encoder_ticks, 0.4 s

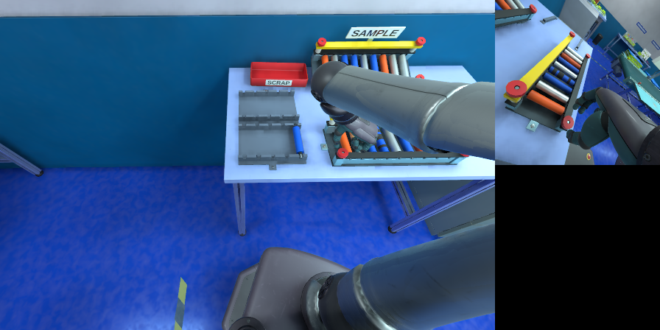R joints 19 15 49 107 -48 79 120, 448 45 90, 0 0 -100, 27 -96 0, 41, tips 15 19 124, 24 75 126, 6 75 126, -10 40 66, -21 39 59. Torso joints 507. Base. Camera 6 178 573, 50 18 -85, 34 -94 0
2263,2216,2603,3270,1505,2949,3418,41,15,19,124,24,75,126,6,75,126,-10,40,66,-21,39,59,507,0,0,2048

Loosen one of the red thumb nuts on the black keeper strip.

2247,2243,2591,3294,1481,2925,3462,41,15,19,124,24,75,125,6,75,126,-10,40,66,-21,39,59,507,0,0,2048
